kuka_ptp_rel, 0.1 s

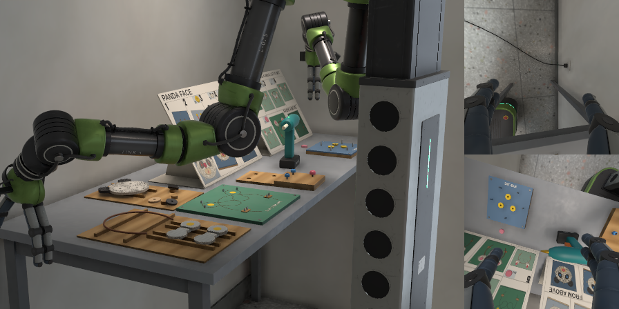R joints 42 2 130 -14 -90 -166, 366 -520 236, 2 -7 -100, -46 88 -7, 124, tips 0 -71 145, 12 70 147, -12 70 147. L joints 62 11 88 39 -72 112, 391 646 67, 12 12 -99, 99 -1 12, 126, tips 0 75 145, 12 -74 147, -12 -74 147. Torso joints 683. Base. Camera -563 1332 495, 55 -81 -23, -83 -56 0

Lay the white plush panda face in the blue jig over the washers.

R: PTP_REL {A1 -3.47, A2 -1.05, A3 1.60, A4 -0.97, A5 -1.10, A6 1.21}
R: GRIP(123.9)
